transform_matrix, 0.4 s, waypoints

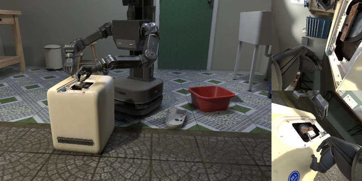R 617 -78 417, 4 3 -100, 74 68 5, 11, tips 14 23 90, 14 56 92, 5 37 62, -8 34 55, -18 33 50. L 739 142 451, 74 -2 -68, -35 85 -41, 2, tips 12 -32 105, 20 -47 105, 5 -47 105, -8 -34 55, -18 -33 50. Base. Camera 1527 1063 779, -78 -54 -31, -57 82 0
right matrix: -0.676 0.735 0.042 0.617 0.737 0.675 0.034 -0.078 -0.003 0.054 -0.999 0.417; gripper: 0.011; thumb: 0.014 0.023 0.090; index: 0.014 0.056 0.092; middle: 0.005 0.037 0.062; ring: -0.008 0.034 0.055; little: -0.018 0.033 0.050
left matrix: -0.582 -0.345 0.736 0.739 -0.532 0.846 -0.024 0.142 -0.615 -0.405 -0.676 0.451; gripper: 0.002; thumb: 0.012 -0.032 0.105; index: 0.020 -0.047 0.105; middle: 0.005 -0.047 0.105; ring: -0.008 -0.034 0.055; little: -0.018 -0.033 0.050
base: 0.000 0.000 0.000

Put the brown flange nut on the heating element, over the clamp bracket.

right matrix: -0.683 0.730 0.035 0.617 0.731 0.681 0.041 -0.078 0.006 0.054 -0.999 0.401; thumb: 0.014 0.022 0.090; index: 0.014 0.055 0.092; little: -0.018 0.033 0.049
left matrix: -0.582 -0.345 0.736 0.739 -0.532 0.846 -0.024 0.141 -0.615 -0.405 -0.677 0.451; gripper: 0.003; thumb: 0.012 -0.031 0.104; middle: 0.005 -0.047 0.106; ring: -0.008 -0.034 0.056
